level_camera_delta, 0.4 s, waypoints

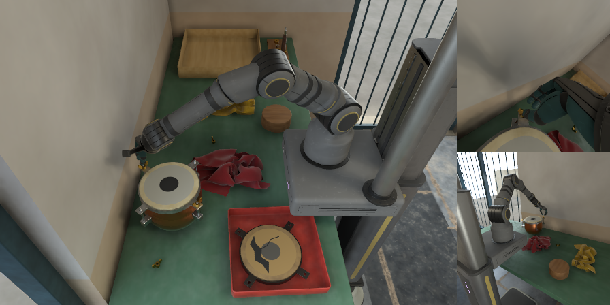R -269 765 695, -23 97 -8, -36 -1 93, 12, tips 13 27 104, 18 52 105, 3 52 105. Base. Camera 945, 0 73 69, 100 0 0

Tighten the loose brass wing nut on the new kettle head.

R524501497519379484502t499499500i501501500m500500500 B500500500
